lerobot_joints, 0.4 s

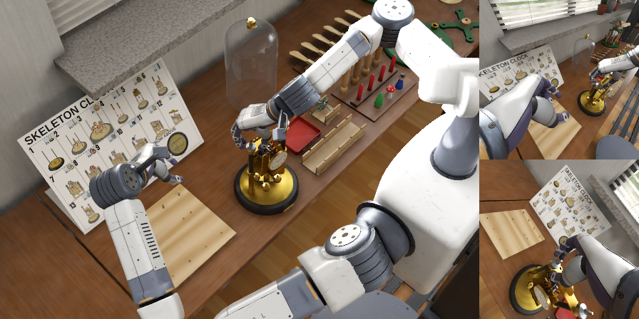R joints 93 19 -94 111 57 -71 71, 490 69 262, 0 1 -100, 88 48 1, 32, tips 15 23 124, 24 70 125, 6 70 125, -10 40 66, -21 39 60. L joints 48 68 -27 100 110 -76 12, 504 295 364, -24 -52 -82, -91 42 0, 21, tips 16 -22 124, 15 -72 126, 6 -43 74, -10 -40 66, -22 -39 59. Torso joints 720. Base. Camera -87 645 1322, 43 -40 -81, -70 -71 -2
{"right_j1.pos": 93.0, "right_j2.pos": 19.0, "right_j3.pos": -93.7, "right_j4.pos": 111.4, "right_j5.pos": 56.8, "right_j6.pos": -70.9, "right_j7.pos": 71.0, "right_grip.pos": 34, "right_thumb_x.pos": 15.1, "right_thumb_y.pos": 23.0, "right_thumb_z.pos": 124.1, "right_index_x.pos": 24.1, "right_index_y.pos": 70.2, "right_index_z.pos": 125.4, "right_middle_x.pos": 6.4, "right_middle_y.pos": 70.5, "right_middle_z.pos": 125.1, "right_ring_x.pos": -9.9, "right_ring_y.pos": 40.3, "right_ring_z.pos": 66.3, "right_little_x.pos": -21.4, "right_little_y.pos": 39.1, "right_little_z.pos": 59.8, "left_j1.pos": 48.1, "left_j2.pos": 68.1, "left_j3.pos": -26.7, "left_j4.pos": 99.7, "left_j5.pos": 109.6, "left_j6.pos": -76.3, "left_j7.pos": 11.6, "left_grip.pos": 22, "left_thumb_x.pos": 15.6, "left_thumb_y.pos": -21.8, "left_thumb_z.pos": 124.5, "left_index_x.pos": 15.5, "left_index_y.pos": -72.4, "left_index_z.pos": 125.7, "left_middle_x.pos": 6.2, "left_middle_y.pos": -43.3, "left_middle_z.pos": 74.2, "left_ring_x.pos": -10.1, "left_ring_y.pos": -39.9, "left_ring_z.pos": 65.7, "left_little_x.pos": -21.5, "left_little_y.pos": -39.3, "left_little_z.pos": 59.4, "t1.pos": 719.6, "forward.pos": 0.0, "left.pos": 0.0, "turn_left.pos": 0.0}

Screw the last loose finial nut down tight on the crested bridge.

{"right_j1.pos": 96.4, "right_j2.pos": 20.8, "right_j3.pos": -91.7, "right_j4.pos": 111.9, "right_j5.pos": 62.2, "right_j6.pos": -70.1, "right_j7.pos": 66.2, "right_grip.pos": 34, "right_thumb_x.pos": 15.2, "right_thumb_y.pos": 22.8, "right_thumb_z.pos": 124.1, "right_index_x.pos": 24.0, "right_index_y.pos": 70.2, "right_index_z.pos": 125.4, "right_middle_x.pos": 6.4, "right_middle_y.pos": 70.5, "right_middle_z.pos": 125.0, "right_ring_x.pos": -9.9, "right_ring_y.pos": 39.9, "right_ring_z.pos": 65.8, "right_little_x.pos": -21.6, "right_little_y.pos": 39.1, "right_little_z.pos": 59.9, "left_j1.pos": 48.1, "left_j2.pos": 68.1, "left_j3.pos": -26.8, "left_j4.pos": 99.8, "left_j5.pos": 109.5, "left_j6.pos": -76.3, "left_j7.pos": 11.6, "left_grip.pos": 22, "left_thumb_x.pos": 15.9, "left_thumb_y.pos": -21.7, "left_thumb_z.pos": 124.5, "left_index_x.pos": 15.4, "left_index_y.pos": -72.2, "left_index_z.pos": 125.7, "left_middle_x.pos": 6.1, "left_middle_y.pos": -43.5, "left_middle_z.pos": 73.8, "left_ring_x.pos": -10.1, "left_ring_y.pos": -40.0, "left_ring_z.pos": 65.8, "left_little_x.pos": -21.3, "left_little_y.pos": -39.3, "left_little_z.pos": 59.1, "t1.pos": 720.3, "forward.pos": 0.0, "left.pos": 0.0, "turn_left.pos": 0.0}
